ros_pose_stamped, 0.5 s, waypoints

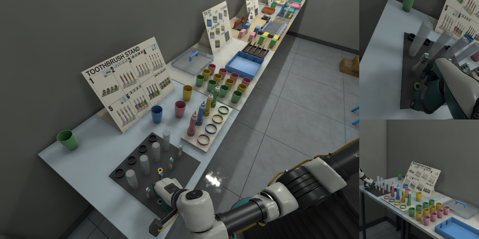R 634 -269 12, 17 5 -98, 27 -96 0, 17, tips 17 24 107, 17 69 107, 6 43 74, -9 40 66, -21 39 60. Base. Camera 661 -111 643, -24 -60 -76, -95 29 8
pose: {position: {x: 0.6339, y: -0.2693, z: 0.0119}, orientation: {x: -0.987, y: -0.134, z: -0.088, w: 0.012}}
gripper: {position: 0.0172}
thumb: {thumb_x: 0.0169, thumb_y: 0.0242, thumb_z: 0.1067}
index: {index_x: 0.0170, index_y: 0.0694, index_z: 0.1074}
middle: {middle_x: 0.0064, middle_y: 0.0435, middle_z: 0.0744}
ring: {ring_x: -0.0095, ring_y: 0.0399, ring_z: 0.0662}
little: {little_x: -0.0213, little_y: 0.0389, little_z: 0.0596}
base: {forward: 0.0000, left: 0.0000, turn_left: 0.000}

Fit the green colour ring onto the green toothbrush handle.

pose: {position: {x: 0.6333, y: -0.2693, z: -0.0026}, orientation: {x: -0.988, y: -0.130, z: -0.088, w: 0.012}}
gripper: {position: 0.0171}
thumb: {thumb_x: 0.0171, thumb_y: 0.0243, thumb_z: 0.1059}
middle: {middle_x: 0.0064, middle_y: 0.0435, middle_z: 0.0745}
ring: {ring_x: -0.0096, ring_y: 0.0402, ring_z: 0.0655}
little: {little_x: -0.0211, little_y: 0.0389, little_z: 0.0596}
base: {forward: -0.0001, left: 0.0002, turn_left: 0.000}
